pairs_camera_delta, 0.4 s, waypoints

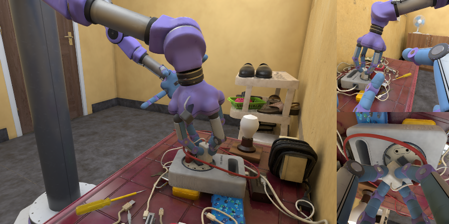R 98 89 549, 25 89 39, -49 -23 84, 29, tips 0 -25 178, 18 -1 178, 0 24 178, -19 0 178. L 15 -108 759, -15 10 -98, -61 -79 1, 56, tips 0 38 179, 146 0 158, 0 -38 179, -146 0 158. Camera 893, 1 -96 -29

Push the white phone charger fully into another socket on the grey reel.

R: position x=+0 y=+6 z=+2 rotation rx=+0.1 ry=+0.7 rz=-0.2 grip=-15 thumb thumb_x=+0 thumb_y=+20 thumb_z=-11 index index_x=-29 index_y=+0 index_z=-19 middle middle_x=-1 middle_y=-31 middle_z=-18 ring ring_x=+28 ring_y=+0 ring_z=-18 | L: grip=+1 thumb thumb_x=+0 thumb_y=+0 thumb_z=+0 index index_x=-1 index_y=+0 index_z=+0 middle middle_x=+0 middle_y=-1 middle_z=+0 ring ring_x=+1 ring_y=+0 ring_z=+0
